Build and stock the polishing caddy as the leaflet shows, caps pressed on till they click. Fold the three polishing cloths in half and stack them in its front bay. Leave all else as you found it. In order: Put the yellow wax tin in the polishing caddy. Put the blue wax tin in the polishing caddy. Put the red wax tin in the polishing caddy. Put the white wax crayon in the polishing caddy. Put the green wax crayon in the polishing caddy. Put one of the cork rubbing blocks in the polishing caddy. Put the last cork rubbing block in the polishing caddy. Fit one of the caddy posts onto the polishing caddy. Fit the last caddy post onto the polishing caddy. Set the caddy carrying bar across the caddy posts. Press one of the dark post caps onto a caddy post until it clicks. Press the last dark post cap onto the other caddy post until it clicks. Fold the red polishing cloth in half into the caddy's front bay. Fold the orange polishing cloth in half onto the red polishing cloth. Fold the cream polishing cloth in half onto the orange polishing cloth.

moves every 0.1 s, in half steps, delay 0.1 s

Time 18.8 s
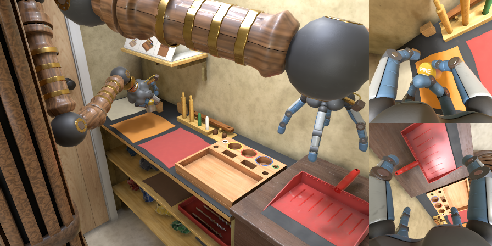C527 R591614442500600500414500551196t500390679i609500679m500609679r391500679e543529350 L453649601536570561586501448049t500517677i550500679m500449686r526500614e403607458

L553498432499516499500
L553498432500516500500e504476457
L554498433500516500500e527464454
L556498434499516499500e545454452
L553498434499516499500e544450453
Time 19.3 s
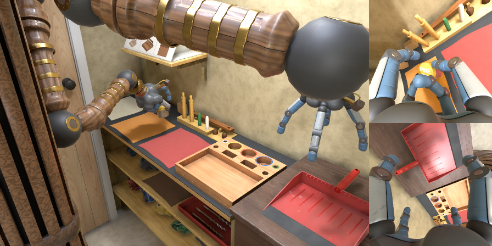C527 R591614442500600500414500551196t500390679i609500679m500609679r391500679e543529350 L468649582545571555577500436049t500517677i550500679m500449686r526500614e404600446

L553498434500518500500e538452456
L554496433500518500500e539450458
L554496436500516500500e537450460
L554498436500516500500e534450463
L556498434499516499500e531450466
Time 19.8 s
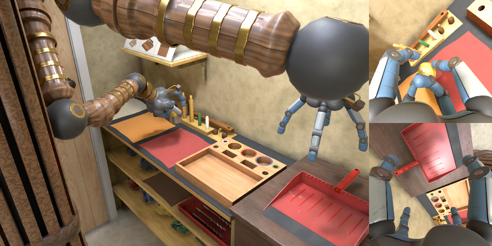C527 R591614442500600500414500551196t500390679i609500679m500609679r391500679e543529350 L484648563553571547566501425049t500517677i550500679m500449686r526500614e414587433

L556498434499516499500e530450468
L556498434500514500500e524452471
L556498434500514500500e519458474
L557498436499514499500e523456478
L562500443499514499500e515474487
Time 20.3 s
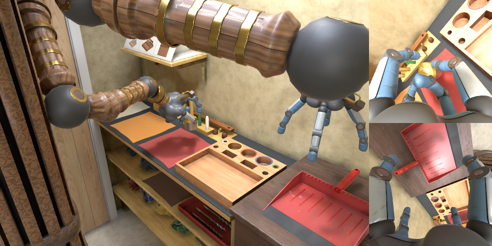C527 R591614442500600500414500551196t500390679i609500679m500609679r391500679e543529350 L501648545559571539555500416049t500517677i550500679m500449686r526500614e420574425

L568500451501514499500e504494498
L572504458500512500500e490520510
L577504465499512499500e477548525
L577506470499512499500e479556535
L578508472501512499500e503534532
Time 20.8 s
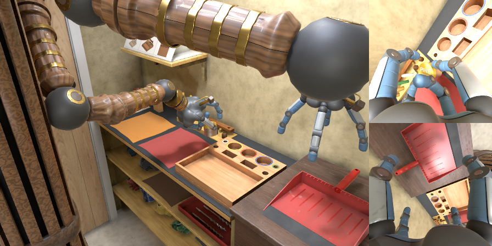C527 R591614442500600500414500551196t500390679i609500679m500609679r391500679e543529350 L522650532563571531544500410049t500517677i550500679m500449686r526500614e420575426

L571512476501510499500e525510526
L563514479499506499500e532500521
L549516485499504499500e529500519
L532520492
L517520494
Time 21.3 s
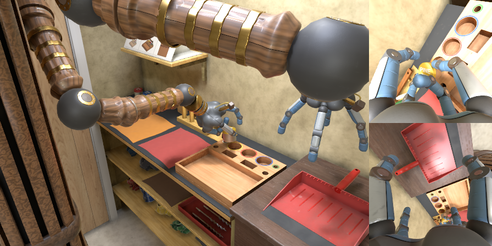C527 R591615442500600500414500551196t500390679i609500679m500609679r391500679e543529350 L540654526565571527538500408049t500517677i550500679m500449686r526500614e425579432

L506516497
L500510500
hold
hold
hold
hold
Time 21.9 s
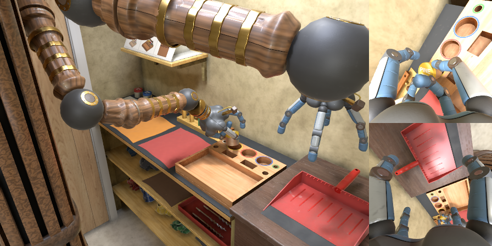C527 R591614442500600500414500551196t500390679i609500679m500609679r391500679e543529350 L542657526565571527538500408049t500517677i550500679m500449686r526500614e426580434

hold
L496494502
hold
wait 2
L499500499503500500500
L499500499504500501500
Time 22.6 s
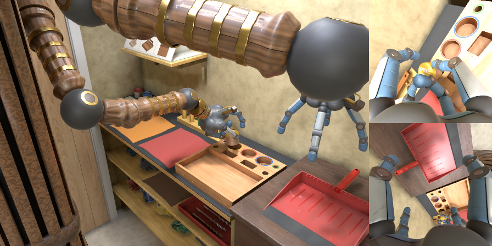C527 R591614442500600500414500551196t500390679i609500679m500609679r391500679e543529350 L542657526565571527538500408049t500517677i550500679m500449686r526500614e426580434

L498500496504500501500
L500500494506500503500
L501502496509500503500
L501502496509500503500
L500504494509500503500
